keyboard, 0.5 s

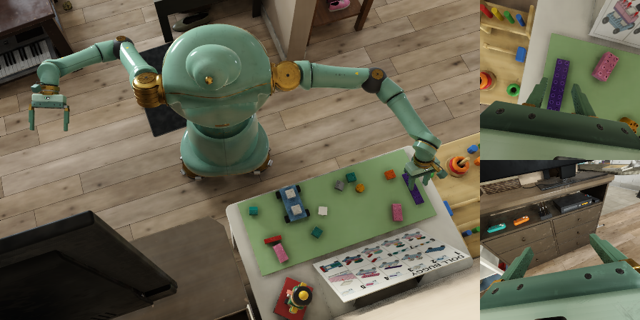R -722 1480 682, -2 36 -93, -99 -10 -1, 110. L 651 1570 486, 14 91 -39, -95 1 -31, 48. Base. Camera 1635, -1 94 35, 100 1 0

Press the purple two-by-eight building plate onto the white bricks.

L> f37 s1
